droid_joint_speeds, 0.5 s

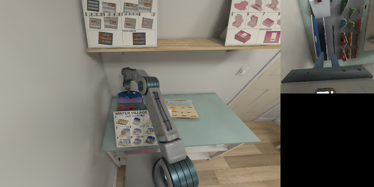R joints -12 61 18 52 -17 69 -62, 707 226 183, 0 -1 -100, -100 2 0, 22. Torso joints 593. Base. Head -3 43. Camera 6 146 810, 73 -4 -68, -5 -100 0

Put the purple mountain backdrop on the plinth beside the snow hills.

[-0.07, 0.13, 0.00, -0.12, 0.00, -0.01, 0.03, 0.80, 0.000, 0.000, 0.000, 0.000, 0.00, 0.00]
